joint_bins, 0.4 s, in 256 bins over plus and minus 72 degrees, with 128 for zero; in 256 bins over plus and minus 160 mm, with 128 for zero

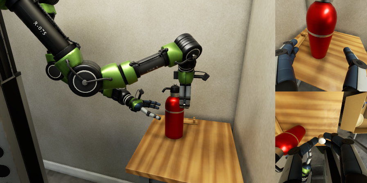R joints 0 25 84 34 -91 120, 636 -170 1036, -2 -4 -100, -42 -91 4, 13, tips 0 -15 145, 12 14 146, -12 14 146. L joints -15 -5 78 86 -41 5, 578 17 922, 90 -24 -35, -26 -97 0, 124, tips 0 71 145, 12 -70 147, -12 -70 147. Torso joints 773. Base. Camera 337 -806 1333, 16 93 -33, 98 -18 -4

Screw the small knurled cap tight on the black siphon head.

112 145 112 134 106 101 0 128 128 128 128 128 128 128 128 128 127 128 128 129 129 127 251 128 128 128 128 128 128 128 128 128 128 128 128 128
